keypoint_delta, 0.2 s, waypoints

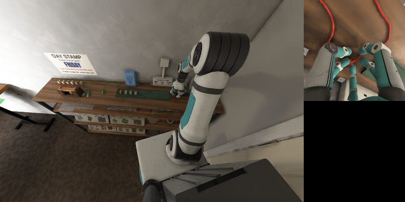R 212 664 539, 1 100 -2, -95 1 33, 35, tips 0 -25 144, 26 -8 143, 13 18 143, -21 21 144, -18 -7 141. Base. Camera 683, 0 82 57, 100 0 0

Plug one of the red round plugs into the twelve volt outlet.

R502488506525497474475501490t500485503i511496503m510514503r497511503l481495505 B500500500
